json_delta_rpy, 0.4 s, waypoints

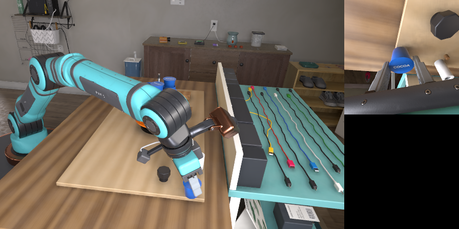R 882 -649 51, 33 12 -94, -34 94 0, 47. Camera 820 -1137 492, 0 89 -45, 100 2 4

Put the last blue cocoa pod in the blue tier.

{"arm": {"position": {"x": -6.6, "y": 14.0, "z": 28.4}, "rotation": {"roll": 0.0, "pitch": -0.1, "yaw": 0.0}, "grip": 0.40}}
